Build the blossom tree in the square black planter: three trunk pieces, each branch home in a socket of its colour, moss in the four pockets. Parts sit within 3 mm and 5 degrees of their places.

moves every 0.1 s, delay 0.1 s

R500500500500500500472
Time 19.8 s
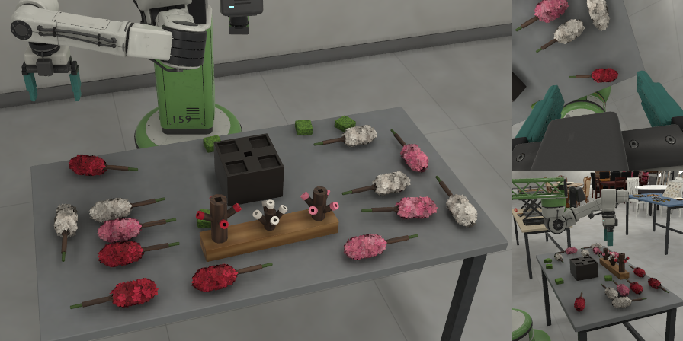C539 R382731605500600500400500498094e462685589

R501503501
R504509502
R508520504501502500500
R512531507503505501500
R512534507504508502500
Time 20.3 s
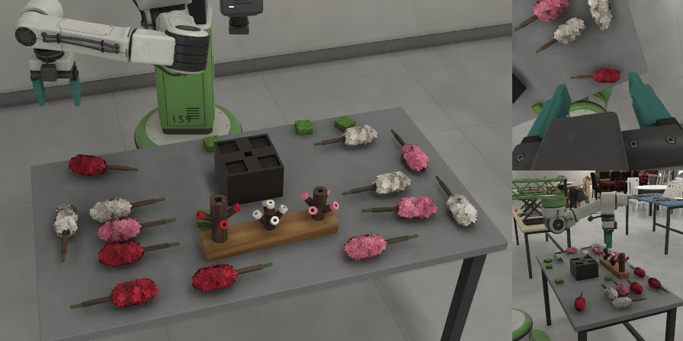C539 R384737607500600501400500500070e463688589

R511528506504508502500
R507517504503506502500
R503507502
R500501501500501500500
hold
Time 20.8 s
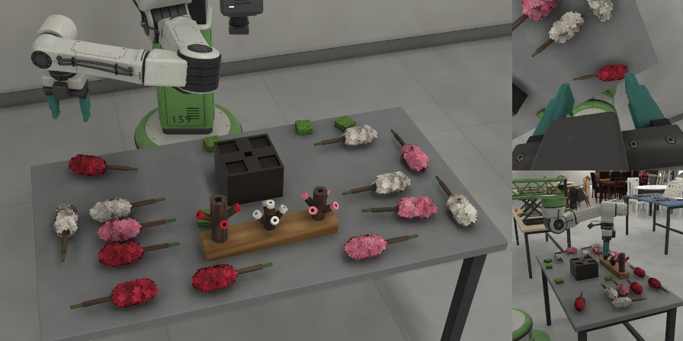C539 R388747609497600506401497510066e470699588

hold
R500499500
R500496500e501493501
R500489500e501486501
R500482500e501481500
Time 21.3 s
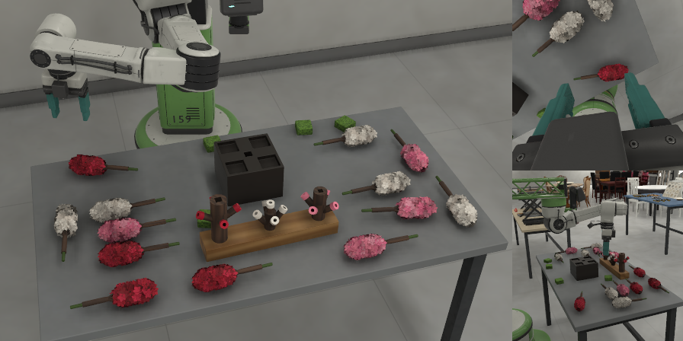C539 R388746609498600506401497510066e469698588

R500477500e500478500
R500473500e500476500
R500473500e500476500
R500475500e500476500
R500477501e500477500
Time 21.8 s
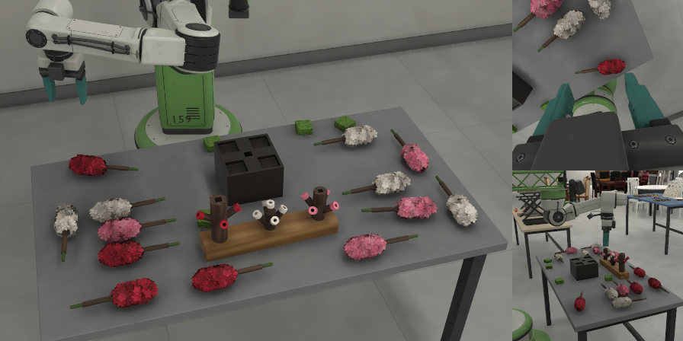C539 R388733609498600506401497510066e469686588

R500477501e500477500
R500477500e500477500
R500476500e500477500
R500478500e500478500
R500479500e500478500
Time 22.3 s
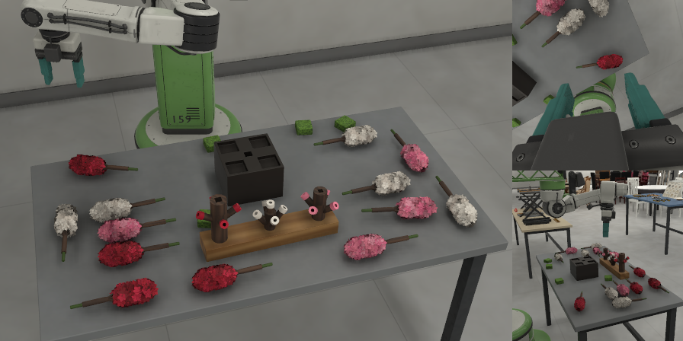C539 R388720609498600506401497510066e469672588

R500478500e500477500
R500479501e500478500
R500483501e500482500
R500491500e500489500
hold
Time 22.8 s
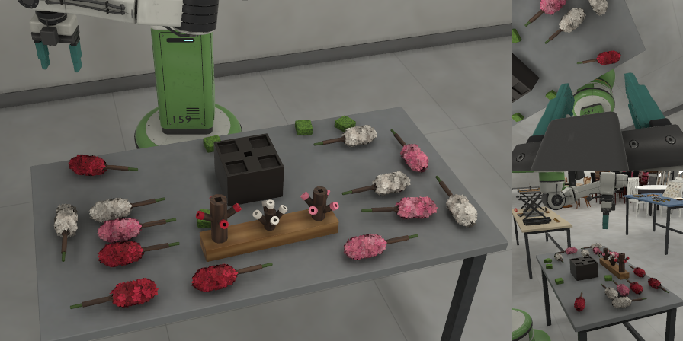C539 R388711609498600506401497510066e469663588

hold
hold
hold
hold
B497504500
B491510500
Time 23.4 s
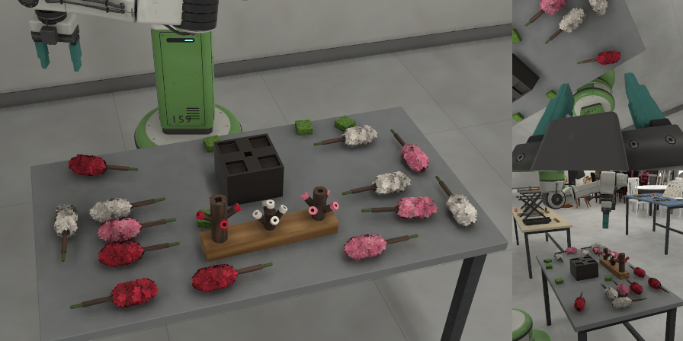C539 R388711609498600506401497510066e469662588

B484516500
B478522500
B474528500
B470533500
B467535500
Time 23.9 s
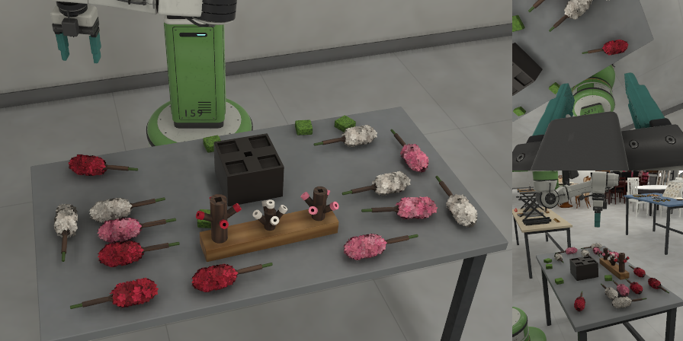C539 R399711620498600506401497510066e479662598

B466536500
B465537500
B466536500
B469533500
B473529500
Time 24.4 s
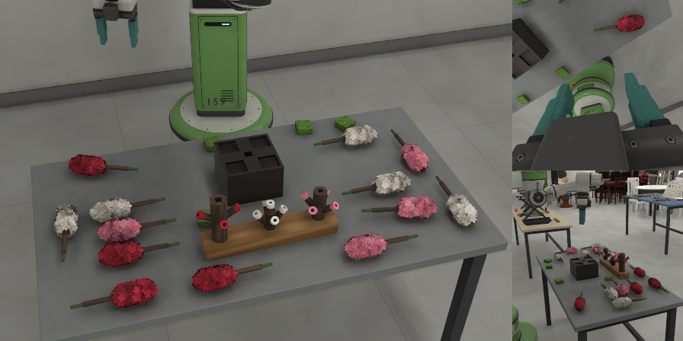C539 R419711639498600506401497510066e499662617

B477524500
B482519500
B488512500
B495505500
hold
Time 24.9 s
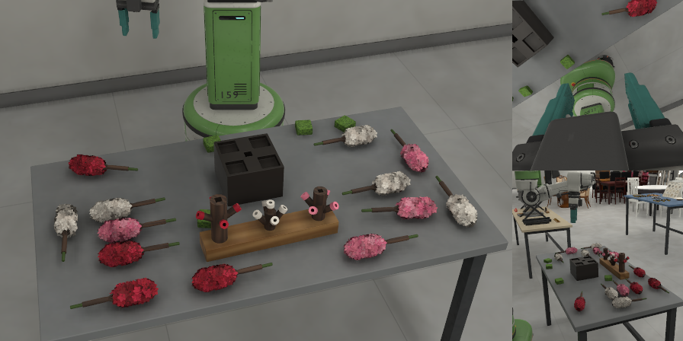C539 R429711649498600506401497510066e510662628

hold
hold
hold
hold
R504511503502504501500
R509525505504508502500
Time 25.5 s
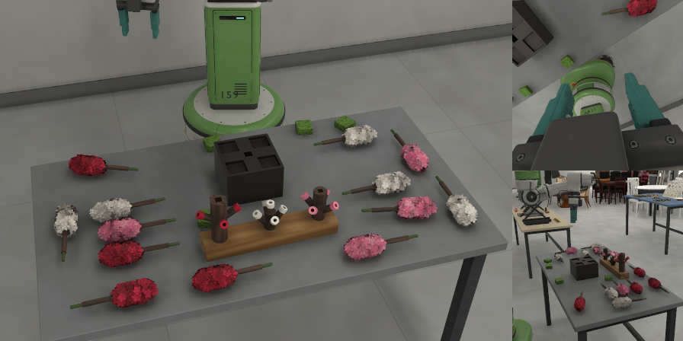C539 R429711649498600506401497511066e511662628

R516538508505512503500
R520545510506515504500
R523550511506517505500e530543512
R524550510505516505500
R525549511504516504500
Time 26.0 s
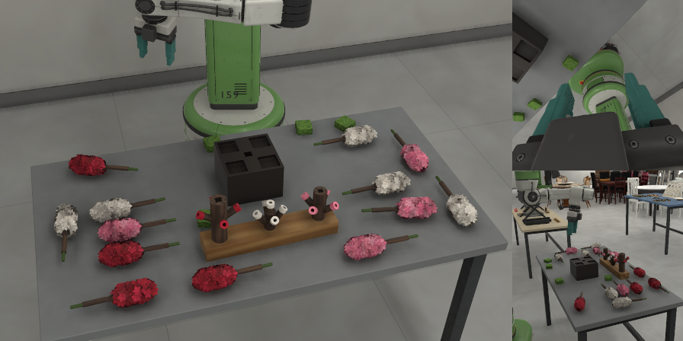C539 R438734653494598517407488534066e522681631

R525549511503516504500
R526549512502516504500
R527548513501516504500e529528527
R527547515501516504500e528522528
R527547516499517504500e527519529
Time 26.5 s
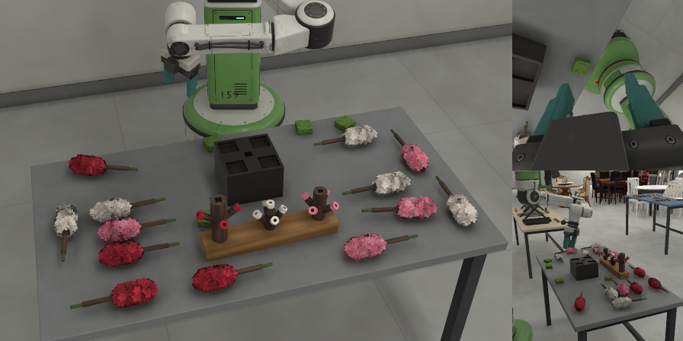C539 R452759660492597523422480559066e538700643

R526547518498517504500e523518528
R524546521496517503500e519515525
R521546523494517502500e514513520
R519547524492517501500
R515549523491515500500
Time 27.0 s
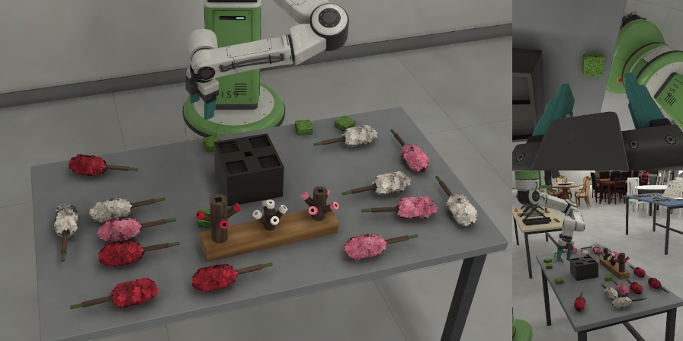C539 R464784670493598519444480581066e549709657

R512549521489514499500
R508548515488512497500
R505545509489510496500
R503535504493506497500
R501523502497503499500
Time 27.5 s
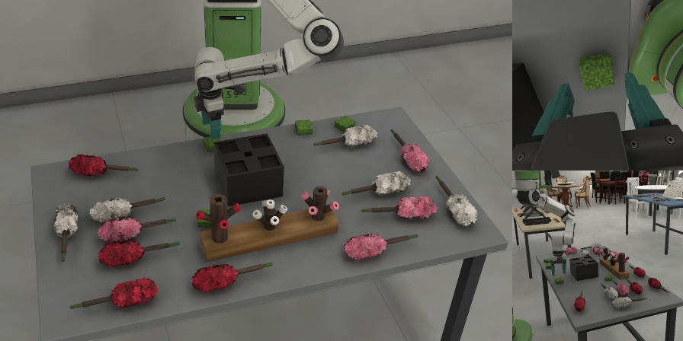C539 R469809678499600502464498593066e546720661

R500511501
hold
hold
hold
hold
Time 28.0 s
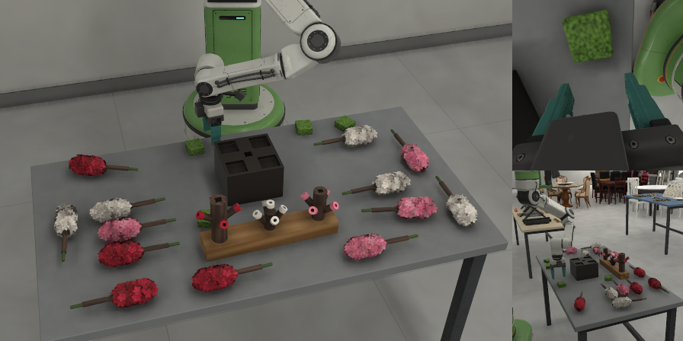C539 R469814679500600500465499594066e544723661

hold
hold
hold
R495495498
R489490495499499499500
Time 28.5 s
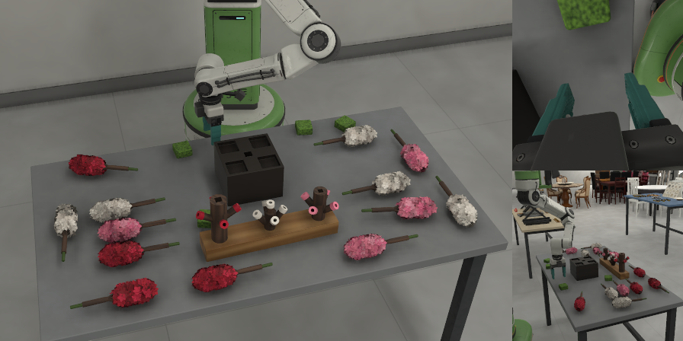C539 R469813679500600500465499594066e544723661

R478485492
R471482489499499499500
R471485490
R477492492500501500500
R485504495
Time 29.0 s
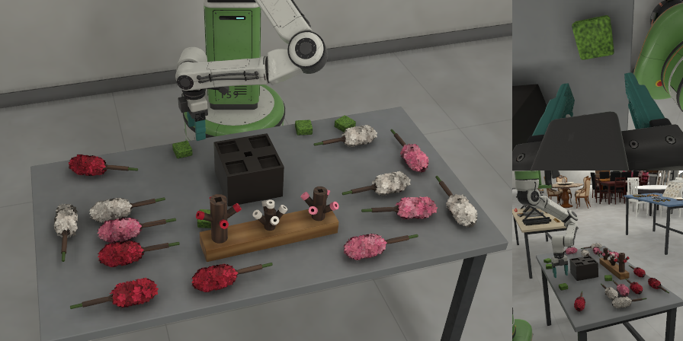C539 R457806674501600499464501593066e536727656

R492515497500502501500
R496519500
R498517500
R500510500
hold
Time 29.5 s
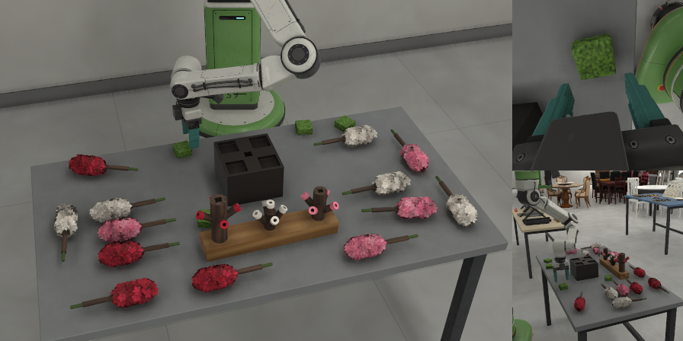C539 R454813673500600500466500594066e532731655

hold
hold
R496495499500501499500
R492490497500502498500
R485484496501503498500
R481481496501503498500
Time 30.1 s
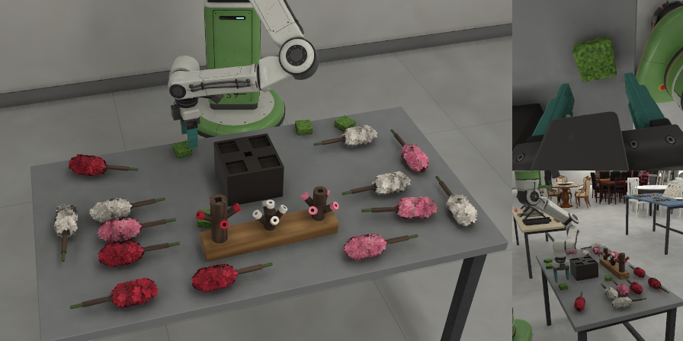C539 R452812672501600500467501594066e530731654

R483484497
R489492498500499500500
R496506498500497502500
R500518498499496503500
R501520499499497502500
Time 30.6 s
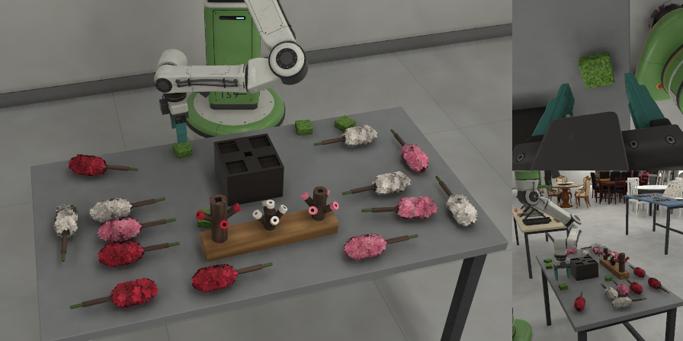C539 R446807671502600501468500595066e524733651

R501516500
R500508500
hold
R500500500
hold
hold
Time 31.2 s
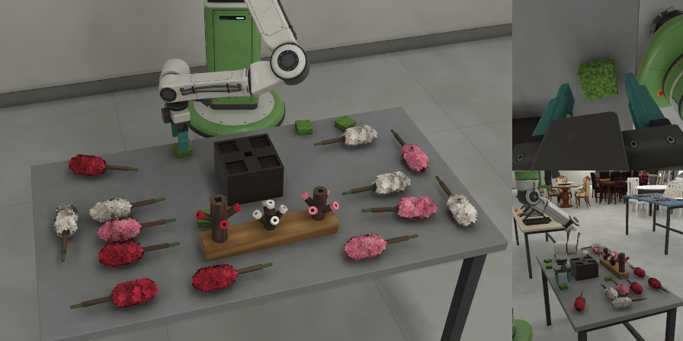C539 R446814671500600500465500594066e525735654

R499507500500499500500
R498513499500499500481
R498514500
R499511500
R500507500
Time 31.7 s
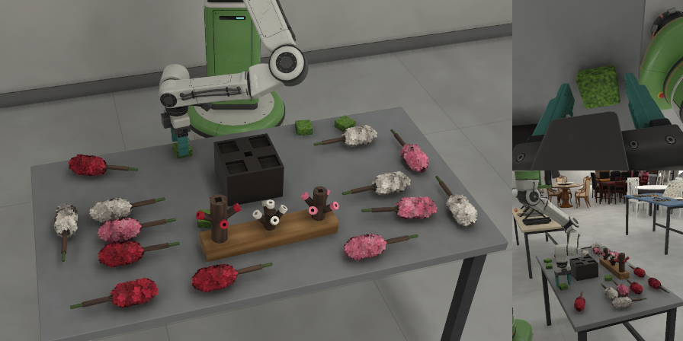C539 R445818670500600500464500593066e524737655

hold
hold
hold
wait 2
R500490500
R500479500
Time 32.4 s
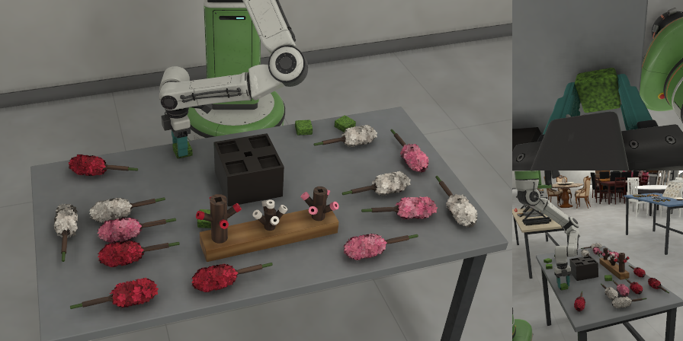C539 R446819670500600500464500593049e524737655

R502468498500500502500
R505460495500501505500
R511455488499503509500
R517454482499505511500
R525456477500505510500
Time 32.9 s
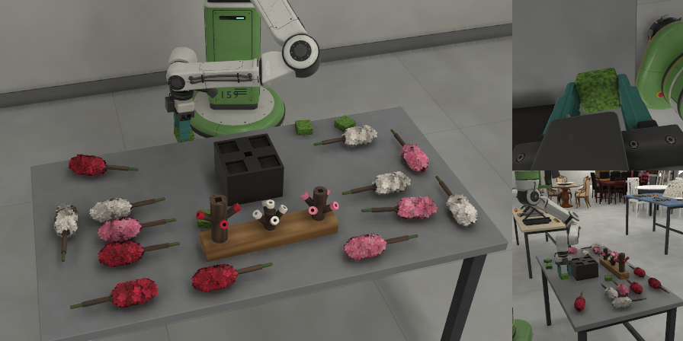C539 R449800667491600499467498594049e532729653

R530460475500504506500
R536467473500502501500
R540475472500501496500
R543487471500500491500e516460502
R542498472501500488500
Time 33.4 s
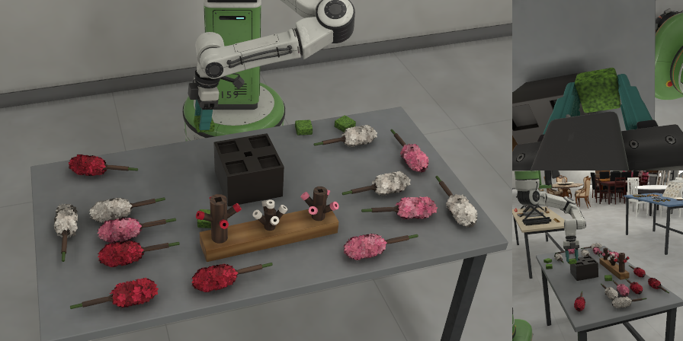C539 R466783653488599499472497596049e552705659

R537509475501500490500
R529516480500500494500
R518518488500499497500
R508516495
R502510498
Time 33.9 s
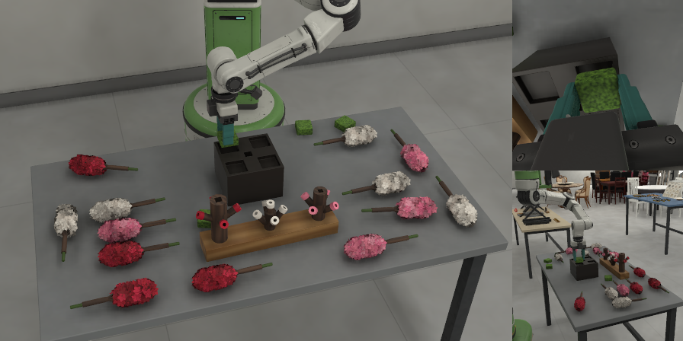C539 R481789643500600500471500596049e555697660

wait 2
R500499501
hold
R499500500502501504500
R498502500505501510500
R499502499506501512500
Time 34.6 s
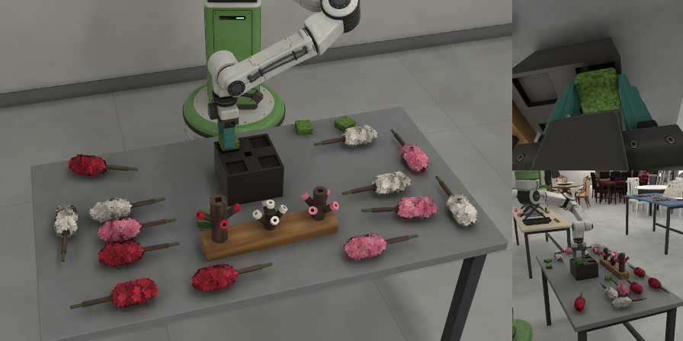C539 R482791643498600501471498596049e556698661

R502501498
R502503499500500500500
R500506501496500493500
R498508501494500491500
R498508500495500492500
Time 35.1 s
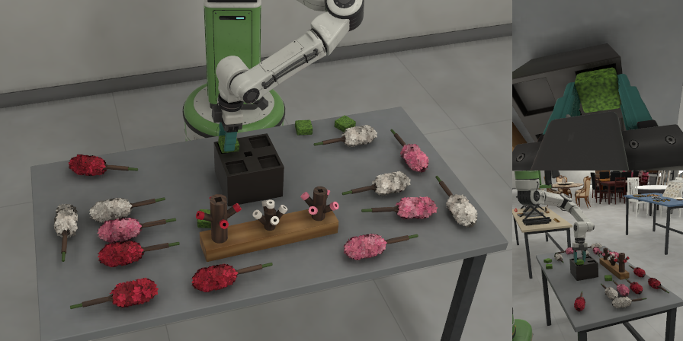C539 R482793643492600505472493596049e558700664

R499506500497500495500
R499503501
hold
hold
R500501501500500500516
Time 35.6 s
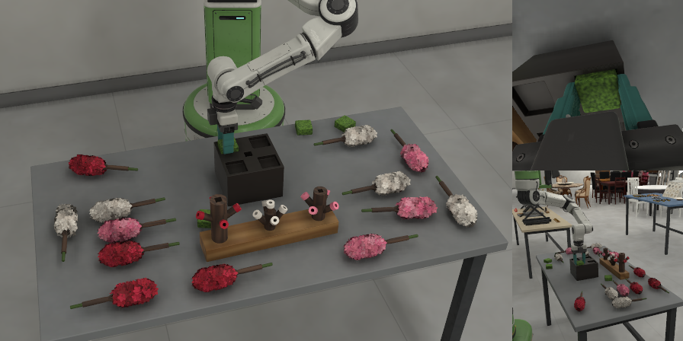C539 R481795643500600499472501596049e554701660

hold
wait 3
R500499500
hold
hold
hold
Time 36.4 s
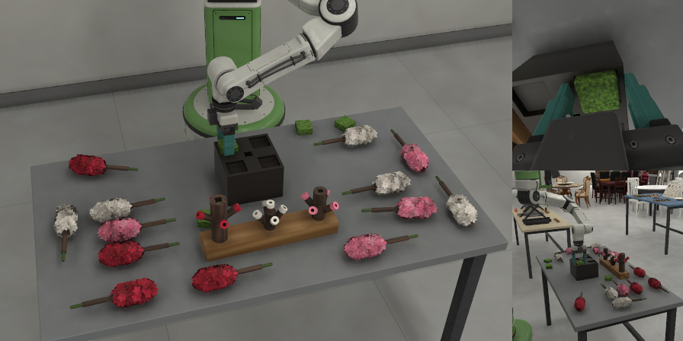C539 R481795643500600499472501596065e554702660

R500488500
R500477501e503482497
R503473503
R507477506
R517481515503501502500e518487523
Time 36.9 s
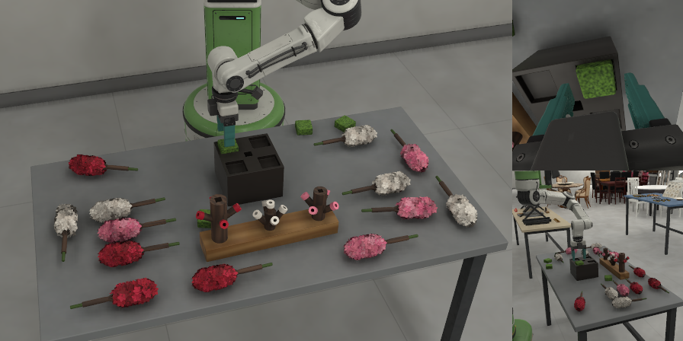C539 R482787643500600499472501596065e556696660

R526484525506502503500e529499545
R534489533507502504500e534509565
R537494538507503504500e531512574
R540499539506503504500e525504575
R540504539504504503500e519493569
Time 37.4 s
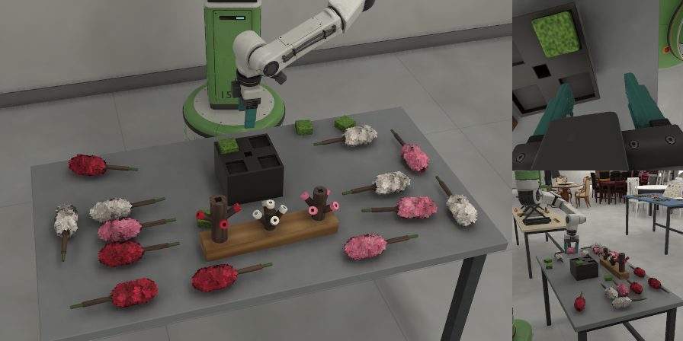C539 R498781658494599509476490597065e569695684

R539509539503504502500
R538513539502503501500
R537518537500503500500
R536522536499503499500
R535526534498503499500
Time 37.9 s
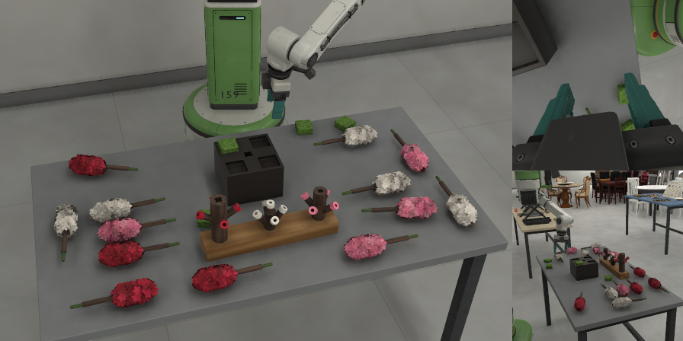C539 R519789680492599512483487598065e576689722

R534529533497503498500e493502550
R533532532495504497500e487512556
R530534530494504497500e479523564
R527534527493503496500e473527564
R523532522493503496500e471527555
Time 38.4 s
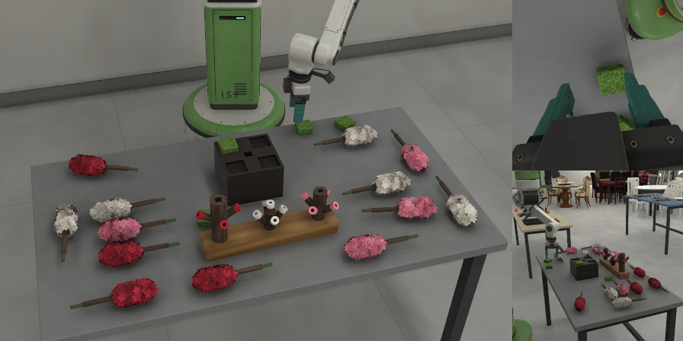C539 R534804695496600505489494599065e570693745

R516525515496502497500e476523537
R509517508e486516518
R503508503
R501503501
hold
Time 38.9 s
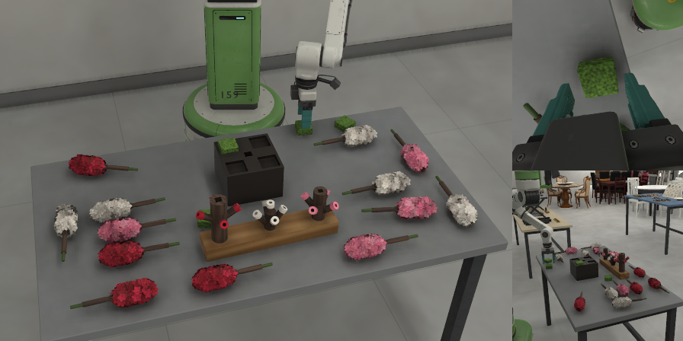C539 R540814700500600500491500600065e561703762

hold
hold
R500506500
R500513501500499500481
R500515501
R500512500
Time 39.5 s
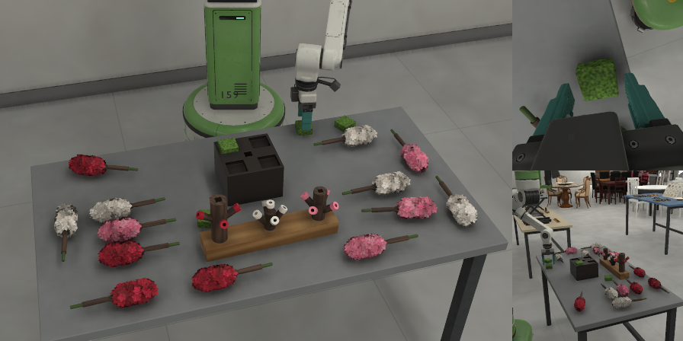C539 R540817701500600500490500599065e560706761

R500506500
hold
R500500500
hold
hold
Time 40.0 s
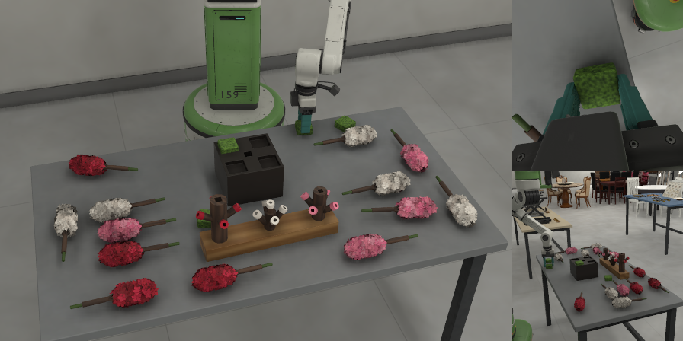C539 R540820701500600500490500599049e560707760

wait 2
R500490500
R500479500
R499469499
R497463495500499501500e504477504
R494459488501498503500e507477498
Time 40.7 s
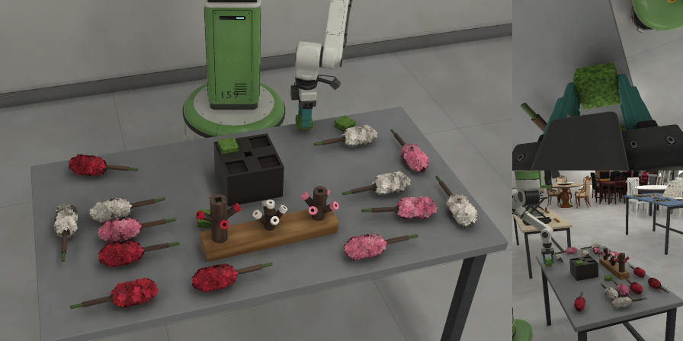C539 R540812701500600500490500599049e561701761

R490458481502496505500e510481489
R484461473503496506500e513489480
R480465468503496505500
R477469464502496504500
R475473462501496502500
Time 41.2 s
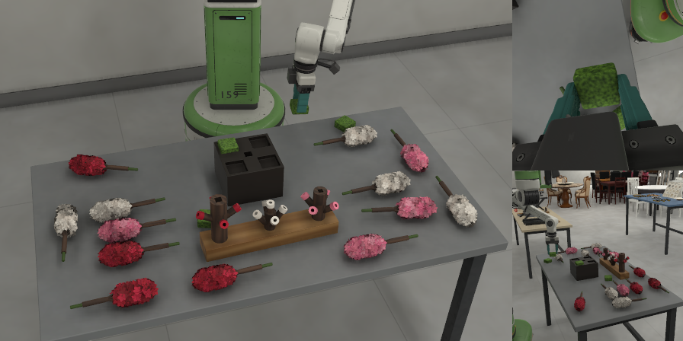C539 R534792690493600503484495599049e567694755

R473478461501496501500
R471483460500497500500
R470489460499497499500
R469494460499496498500
R469502460498496495500
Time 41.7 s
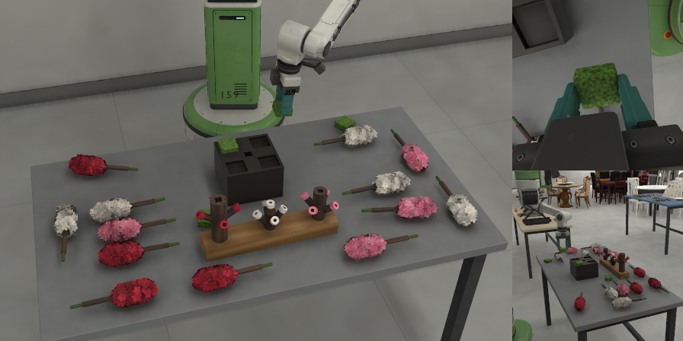C539 R520781669491600504478494597049e573700731

R470509461497497493500
R475516467498498494500
R482519475498498496500
R489518485
R495515493
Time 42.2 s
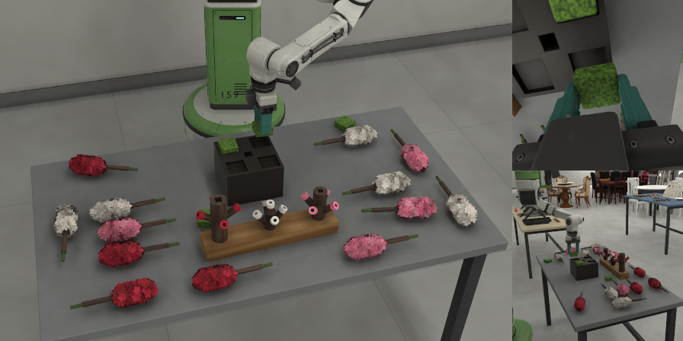C539 R506787651500600501472499596049e569712703

R499508498
hold
hold
R500500500
hold
R500501500502500504500
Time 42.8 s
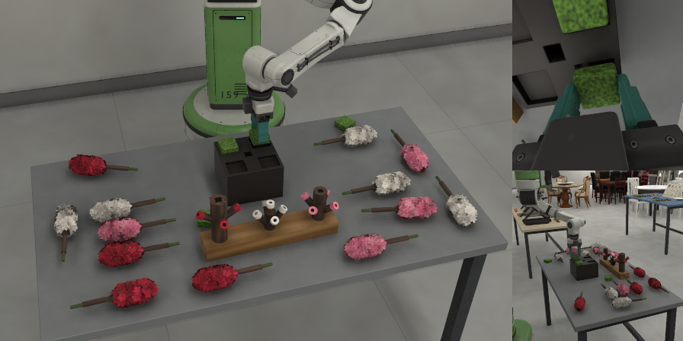C539 R505791650500600500472500596049e568715701

R500502500506500510500
R501503499506500512500
R502502499504500507500
R502503499500500499500
R500506500496500492500
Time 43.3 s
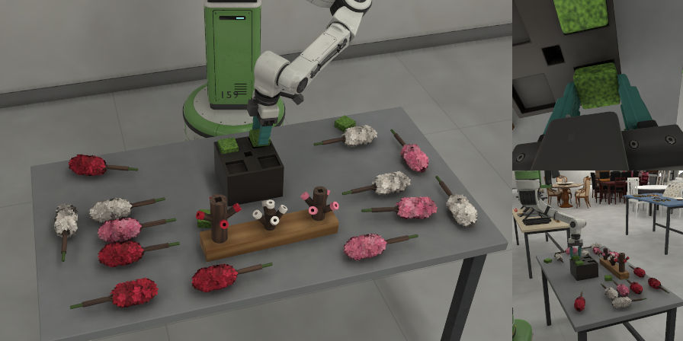C539 R505792649488599507473490596049e568716704

R498508501494500491500
R498508501495500493500
R499506500498500495500
hold
hold
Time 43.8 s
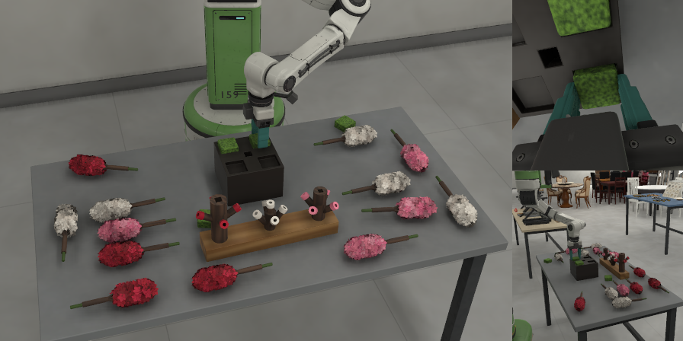C539 R505795649500600500472500596049e567717700

hold
R500501500500500500517
hold
hold
hold
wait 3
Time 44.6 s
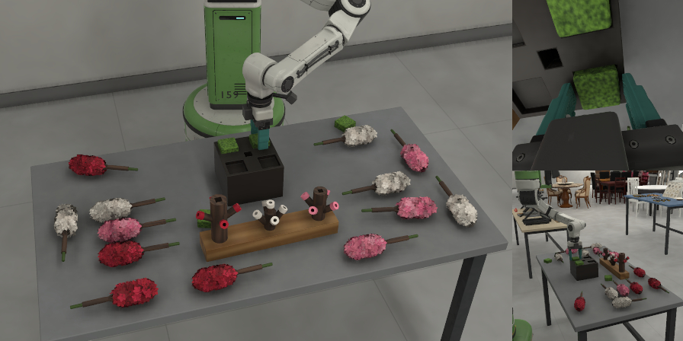C539 R505795649500600500472500596065e567717700

hold
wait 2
R500488500
R500477500
R503474502500503500500
R507477505501507501500
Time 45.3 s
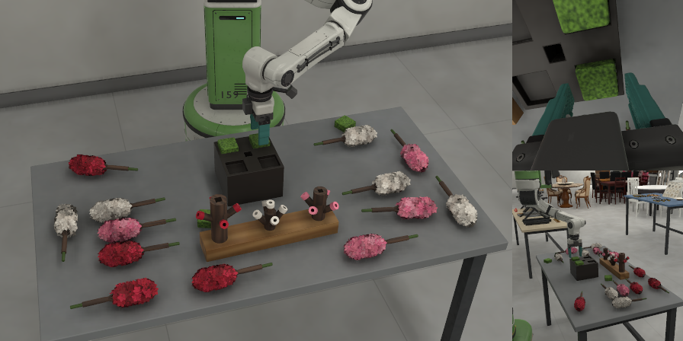C539 R505789649500600500472500596066e568715700

R516480511502512502500
R524483517502516503500
R533487525502518503500
R539490531502518503500
R542494535501517503500
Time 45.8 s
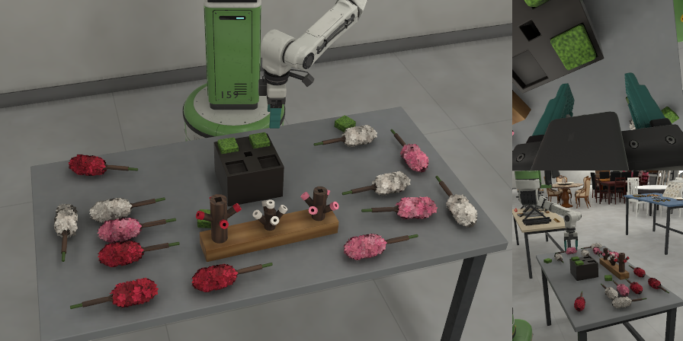C539 R519780660496600504501496600066e574698716

R542498538500516502500
R541503539500515501500
R540506538500515501500
R539510538500515501500
R538513538499515501500
